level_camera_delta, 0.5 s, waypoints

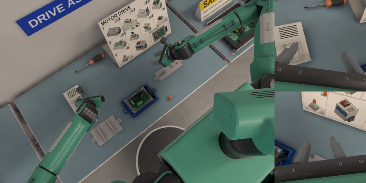R 103 953 539, -60 77 20, 33 1 94, 49. L -233 955 320, -14 77 63, 98 0 21, 110. Base. Camera 1064, 1 94 34, 100 -1 0

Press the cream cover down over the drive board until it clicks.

R500500500 L406523505501452501500 B500500500
